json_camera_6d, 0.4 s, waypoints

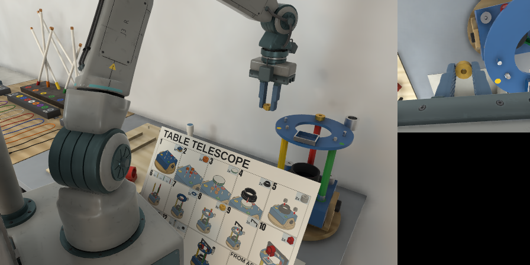R 192 -77 843, -1 89 45, 77 30 -56, 23. Base. Camera 619, 1 -89 -45
{"arm": {"position": [0.192, -0.077, 0.843], "rotation": [0.633, -0.343, 0.694, 0.774, 0.297, -0.560], "gripper": 0.023}, "base": [0.000, 0.000, 0.000]}

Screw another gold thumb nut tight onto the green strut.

{"arm": {"position": [0.325, -0.058, 0.746], "rotation": [0.545, -0.374, 0.751, 0.838, 0.259, -0.480], "gripper": 0.015}, "base": [0.000, 0.000, 0.000]}
